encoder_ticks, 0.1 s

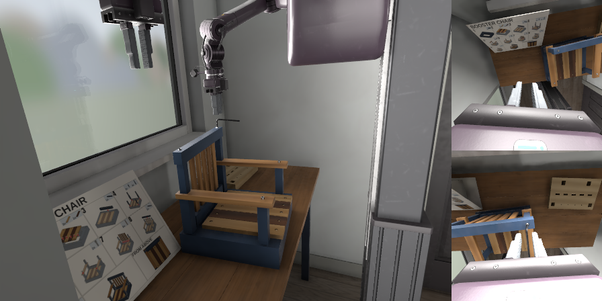R joints 112 43 -127 108 -65 9 -31, 460 -215 404, 0 0 -100, 5 -100 0, 22. L joints 140 53 -122 122 -84 29 -42, 402 239 576, 0 0 -100, -24 -97 0, 20. Torso joints 947. Base. Camera 12 694 546, 41 -87 -29, -91 -41 -7
3326,2538,605,3275,1308,2150,1694,22,3641,2656,657,3433,1093,2374,1565,20,947,0,0,2048

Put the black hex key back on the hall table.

3304,2534,599,3266,1323,2133,1691,22,3641,2656,657,3433,1093,2374,1565,20,947,0,0,2048
